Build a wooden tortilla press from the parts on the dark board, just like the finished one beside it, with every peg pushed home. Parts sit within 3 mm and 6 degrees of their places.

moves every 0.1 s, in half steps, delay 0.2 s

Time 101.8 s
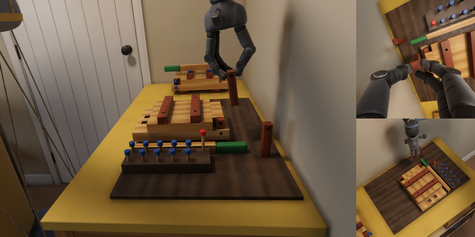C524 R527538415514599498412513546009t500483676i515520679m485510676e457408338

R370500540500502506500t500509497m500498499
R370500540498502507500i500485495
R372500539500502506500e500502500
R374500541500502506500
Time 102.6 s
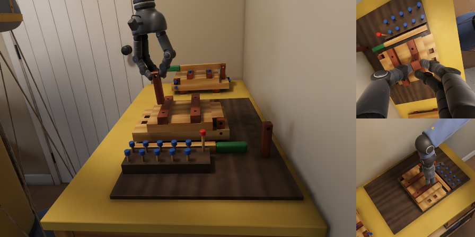C524 R475540430508600496413509549008t500483676i515520679m485508675e457410337

R464560511499500504500t500506498i500488496m500501500
R481544505t500505498
R493522504i500489496m500501500
hold
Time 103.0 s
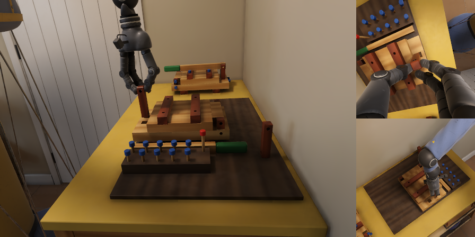C524 R466553433506600495413507549009t500483676i515520679m485509676e459418342

Ri500487495
Rt500506498
Rt500507498m500499500
Ri500487495
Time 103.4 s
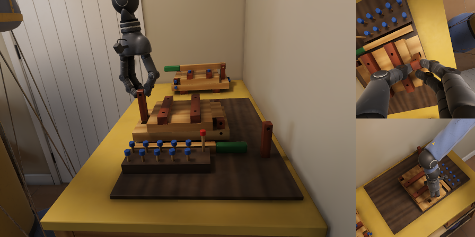C524 R466554433506600496413507549009t500482676i515519679m485510676e459419342

Rt500508497
Rt500507498i500488496
Rt500506498m500501500
Ri500489496
Rt500505498
Rm500501500
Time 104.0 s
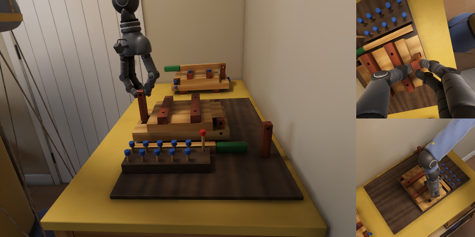C524 R466554433506600496413507549010t500482677i515519679m485510676e459419342

hold
R496498501t500506498i500488496
R496500501m500499500
R497502503502500499500t500507497i500487495
R497506503
R497508503502500499500
R497508503
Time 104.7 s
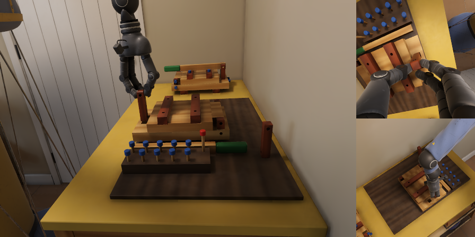C524 R466555433506600497413507549009t500482676i515519679m485509676e459420341

R497508503
R497508503t500508497
R497508503m500499500
R498508501i500486495
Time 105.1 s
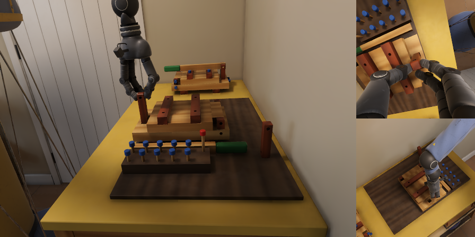C524 R466557433506600497413506549009t500482676i515519679m485509676e459422341

R498510501
R496510501i500487495
R497508503t500507498i500488496
R497508503e500504500
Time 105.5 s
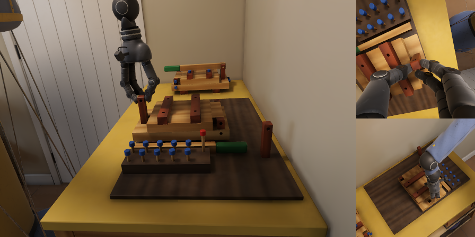C524 R466559433506600497413506549009t500482676i515519679m485508676e459423341

R497506503m500501500e500502500
R498504501t500506498
Rt500505498i500489496m500502500
hold
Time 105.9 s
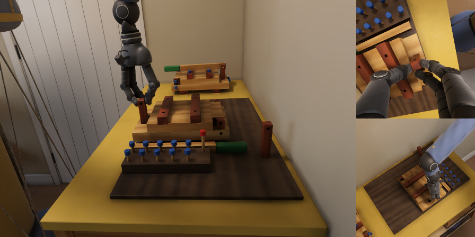C524 R466561433506600497413506549009t500482677i515519679m485509676e459424342

R497498503
Rt500507498i500487495m500499500
Rt500508497
Rt500507498i500489496
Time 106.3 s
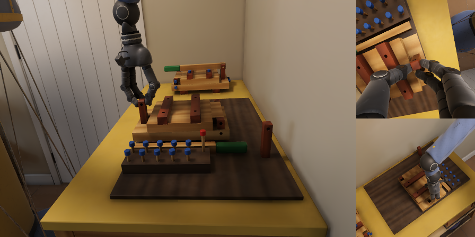C524 R466562433506600497413506549010t500482677i515519679m485510676e459424342

Rt500503499i500495499
R498498501t500499500i500501500m500501500
Rt500498500i500502500m500503500
Rt500497500i500503499m500505500
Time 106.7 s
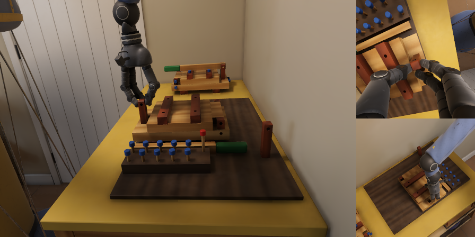C524 R466562433506600497413506549010t500482677i515520679m485509676e459424342

Rt500496500i500504500m500506501
R497496503t500491500i500508500m500513502
R497490503i500505500m500512502
R499482502m500510501
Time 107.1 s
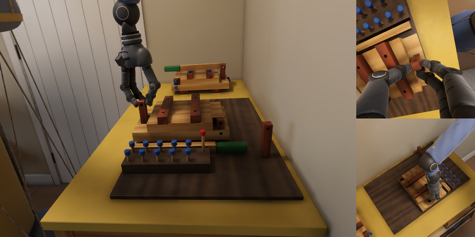C524 R466562433506600497413506549019t500478677i515524679m485515676e459424342

R506468498
R516454492m500503500
R539446482500498500500
R563448471499498498500e483464465
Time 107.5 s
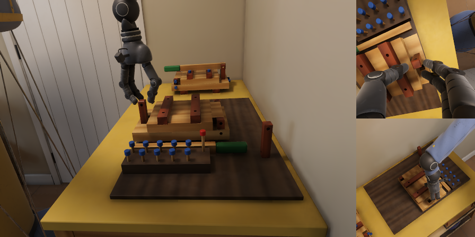C524 R467556432506600497413506549033t500471677i515528679m485526678e458421340

R583460462501498496500e478470464
R598474454e482478472
R604488448499500496500e483490473
R609490449e490492484
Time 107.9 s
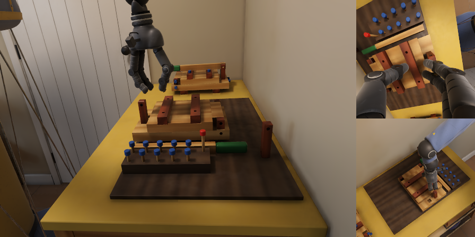C524 R482549426507600498412508548034t500471677i515528679m485527678e455414333

R607496450498498494500e493500489
R607496452500498494500e497502495
R605498450500498494500e500506500
R607496450e503500505
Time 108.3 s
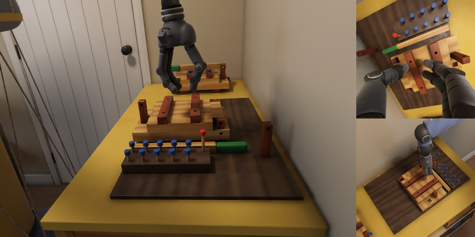C524 R508548413510600498412509547034t500471677i515528679m485527678e453413331

R607496452500500494500
R607496452500500492500
R601508451
R592524456498498494500
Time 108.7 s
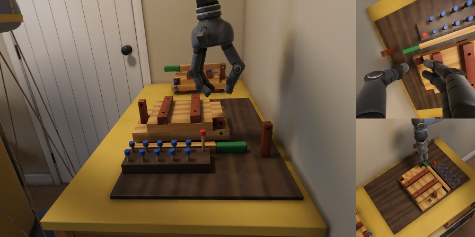C524 R532547402513599499412512547034t500471677i515528679m485527678e454413333

R579544463498498494500
R565558471498498494500e523540540
R544554480498500494500
R526538489
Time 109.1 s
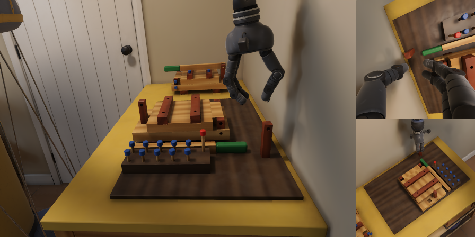C524 R550556393514599499412514545034t500471677i515528679m485527678e458419340

R509518496501500496500
hold
hold
hold
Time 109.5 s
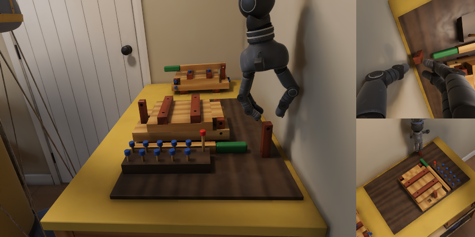C524 R553561391518598499412516545032t500473677i515528679m485527678e459422341

Rt500497499
hold
Rt500496500
hold
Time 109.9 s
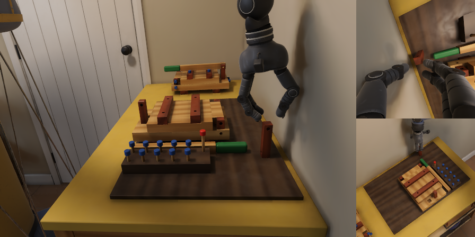C524 R553562391518598498413517546032t500473676i515528679m485527678e459422341

Rt500495500
Rt500495500
R502496501
Rt500496501
hold
R502504501t500496501
R503512503500498506500
R503524503498498509500t500496500
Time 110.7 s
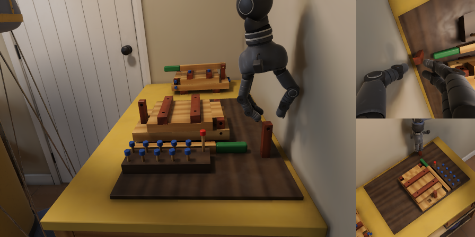C524 R553562391519598498413518546034t500471677i515528679m485527678e459422340

R503532505
R503532503501498510500t500497500
R503524503
R503512503
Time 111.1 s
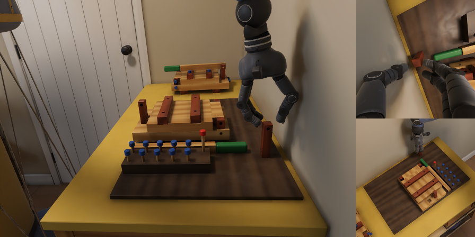C524 R553567391518598497413517546035t500470677i515528679m485527678e460426343

hold
hold
Rt500498500
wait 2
R503496503
R503490503
R503478503t500498500
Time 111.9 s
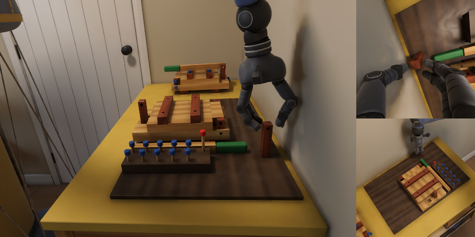C524 R553569391518598497413517546034t500470677i515528679m485527678e460427343

R503468503
R503466503
R503472503
Rt500495500
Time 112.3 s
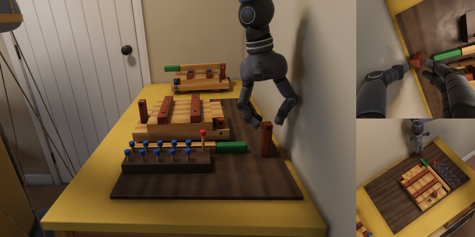C524 R553566391516599498412515546032t500473676i515528679m485527678e460424343

Rt500494500
R503494503499498502500
Rt500493501
Rt500493501
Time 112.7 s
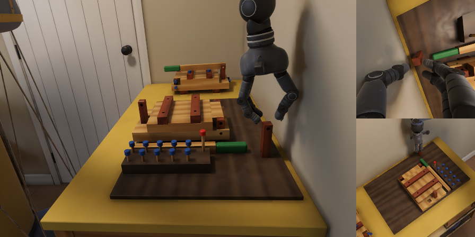C524 R553564391516599498412515546032t500473676i515528679m485527678e460424342

Rt500493501
R503492503499498496500
R501490502499498488500t500493500e492498486
R498490501500498485500e491496482
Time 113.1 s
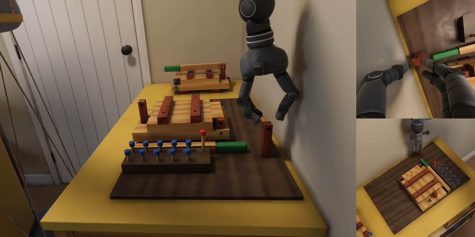C524 R553564391518598498413517545034t500471677i515528679m485527678e459424341

R496490501500500485500t500496500
hold
Rt500503500
Rt500505500
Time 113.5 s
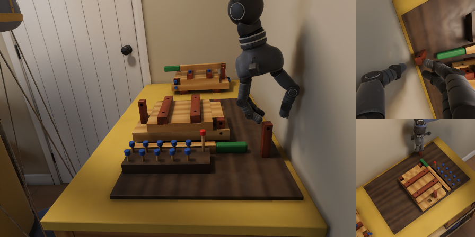C524 R554562391528596497415526545039t500466677i515528679m485527678e456422337

hold
hold
hold
Rt500501500
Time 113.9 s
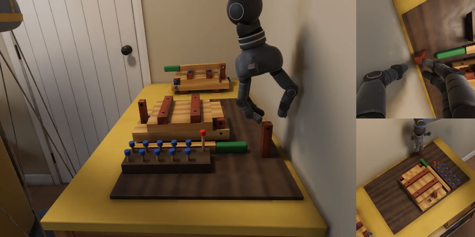C524 R554563391527596498415525545034t500471677i515528679m485527678e456422337

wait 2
R495504503
R495514503
R494524502
R494528502
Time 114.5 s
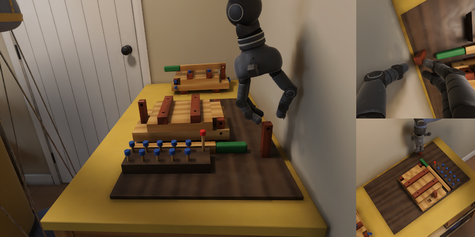C524 R553564391527596498414525545034t500471677i515528679m485527678e457423337

R495522503
R497512503
R499502502
R497498503500498500500
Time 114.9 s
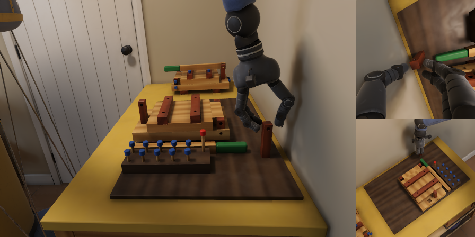C524 R553570391527596498415525545034t500471677i515528679m485527678e457426338

R497496503
hold
hold
R498498501t500509500i500490500m500492501
Rt500512500i500487500m500489501
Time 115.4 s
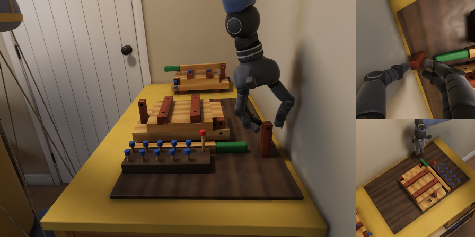C524 R553570392527596498414525545033t500472677i515527679m485527678e457426338

Rt500507500i500496499m500493500
Rt500506498i500494498m500495498
Rt500513494i500488495m500492496
Rt500520490i500481493m500487494
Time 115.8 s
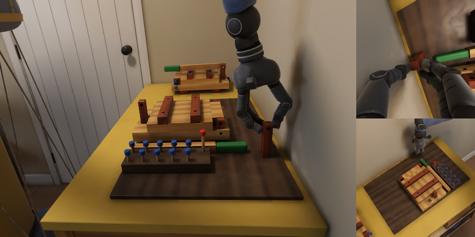C524 R553570391527596498414525545015t500481676i515520678m485517677e457427338

Rt500519491i500481492m500488495
Rt500517493i500478492m500491497
Rt500514494i500476490
Ri500474490
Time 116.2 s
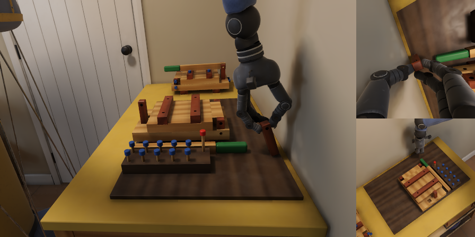C524 R553570391527596498414525545004t500487673i515522679m485505672e457427338

R497488503t500513495
R497476503
R497454503t500511496i500476491m500501501
R493432504t500510496i500479492m500502501
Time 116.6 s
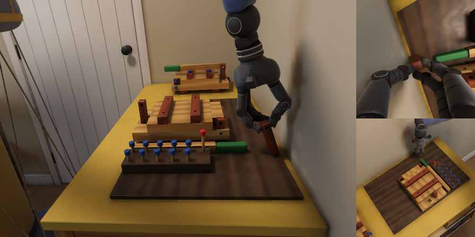C524 R553568392527596498414525545003t500487674i515522679m485503672e457426337

R489406507t500509497i500481493m500503502e495452487
R484390508t500508497i500482493m500503501
R479384514499502502500t500507497m500503501
R472392518t500507497i500483494m500503501
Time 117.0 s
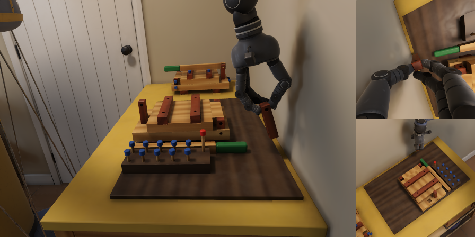C524 R551550393528596498414526545005t500486675i515522679m485505673e454415333

R452418531t500506498i500481493e491460490
R430444543499502504500e495468495
R411472554t500508497
R399488565499502504500
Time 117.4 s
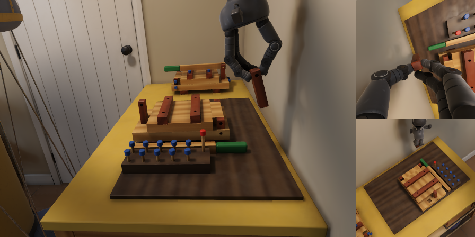C524 R541533399526596497414525546007t500484676i515520679m485508674e451406329

R390498570499502504500
R389500568499502504500t500508497i500483494m500501501e510502514
R389500568499502504500t500507497i500484494e513500519
R390498570499502504500e517500525
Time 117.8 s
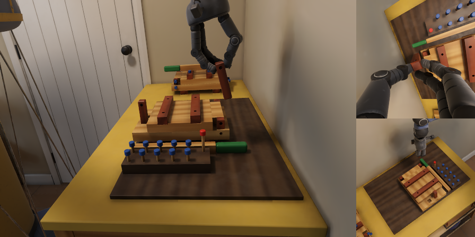C524 R517532414525597496415524547008t500484676i515520679m485509675e451405329

R388498568500502506500m500501500e517500527
R389498568e522500536
R388500568499502504500
R390500570499502504500
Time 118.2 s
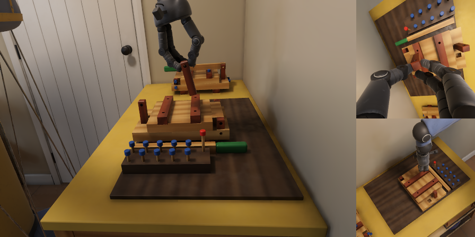C524 R497532426523597495415522548008t500484676i515520679m485509675e455404335

R397510564499502504500t500509497i500482494m500498500
R408522559499502504500e531518556
R426550548499502504500e528536551
R445574535i500485494e523554542
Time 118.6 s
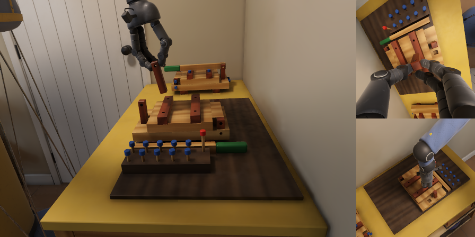C524 R475534439521598495415521549008t500484676i515520679m485508675e462406347

R464580520t500507497m500501500e515560527
R480568511501500502500t500506498i500487495m500503501e507550513
R487548505t500505498
R495518503
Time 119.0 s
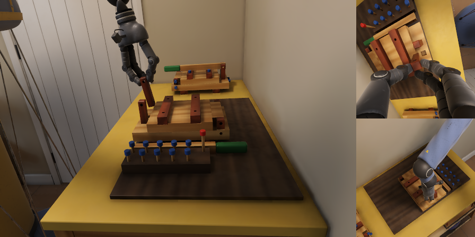C524 R467552444519598494415519549009t500483676i515519679m485509676e466417356

R496508501t500507498i500487495
Rt500509497i500486495m500499499
hold
Rt500510496
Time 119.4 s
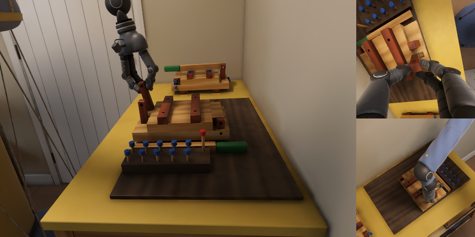C524 R466553445519598494415519549009t500482677i515518678m485510676e466419356

hold
Rt500510496i500486495m500499500
Rt500511496i500485495
Rm500498500
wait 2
R501496502t500509497i500486495m500501500
R501494502501500502500
R499490502502498506500t500509497i500487495m500502500
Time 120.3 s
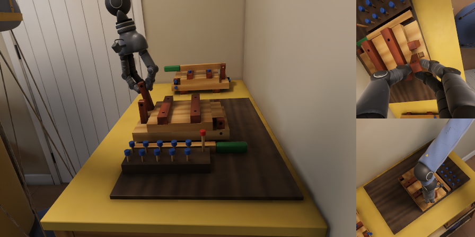C524 R466553445519598494415519549008t500483676i515519678m485507675e466419356

R499488502504498514500t500508497i500487496
R501488504504498522500
R503492505504496524500i500487495
R502498506504496522500
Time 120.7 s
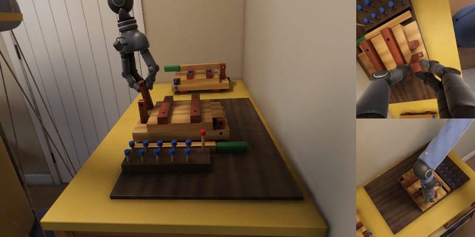C524 R467552445512599496414512549009t500482677i515519678m485509675e465418353

R499506504505498517500
R499514502503500510500
R498520501501500504500
R497518503
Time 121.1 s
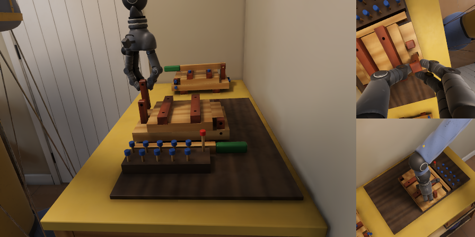C524 R467553445497600499412498547009t500482677i515519678m485509675e464420351

R497510503
R499504502
hold
hold
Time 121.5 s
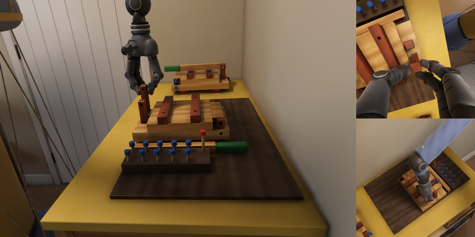C524 R467556446496600499412497547009t500482677i515519678m485509675e464422351

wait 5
Rt500509496
hold
hold
R496498501t500510497i500485495m500499500
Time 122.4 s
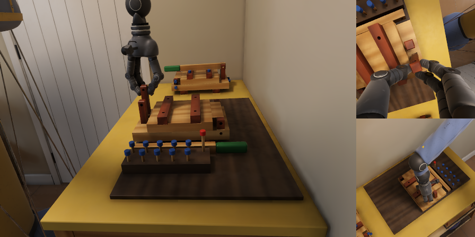C524 R467557446496600499412497547009t500483676i515519678m485509675e464422351

R496502501t500511496
R497504503498502501500e503498503
R497506503t500510496i500486495
R499508502t500508497i500487495m500501500
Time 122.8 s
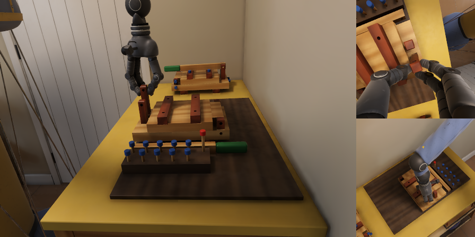C524 R467557445496600499412497547008t500483676i515519679m485509675e464422352

R498510501
R496510501t500507497
R496508501m500501500
R499508502t500508497
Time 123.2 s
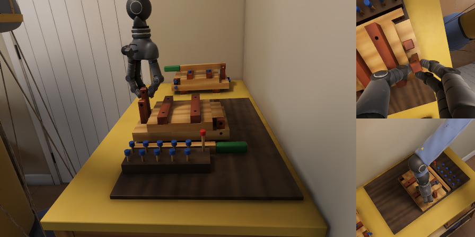C524 R467560446496600498412497548009t500483677i515519679m485509675e465423353

R499510502t500509497i500486495
R497510503t500510496i500485495m500499500
R496508501
R496508501
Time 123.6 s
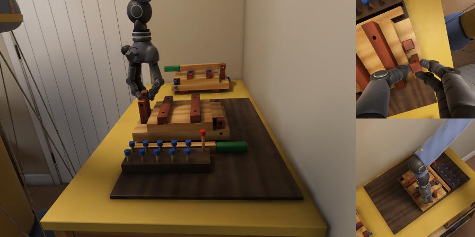C524 R467562446496600498412497548009t500483677i515519678m485510675e465425353

R499508502
R499508502i500486495
R499504502
Rt500509497
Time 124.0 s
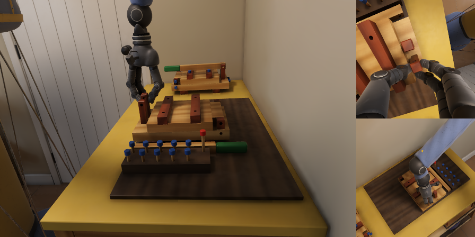C524 R467565446496600498412497548009t500483676i515519679m485509675e465427354

Rm500501500
Rt500508497
Ri500487495
R496498501t500505498i500492497
R496500501t500501500i500499500
Rt500499500i500501500m500501500
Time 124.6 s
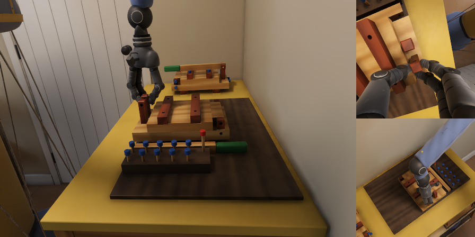C524 R467565446496600498412497548010t500482677i515519679m485510675e465427354

R499498502t500498500i500502500m500502500
Rt500496499i500503499m500504500
Rt500493500i500506500m500508501
R498494501i500504500m500509502
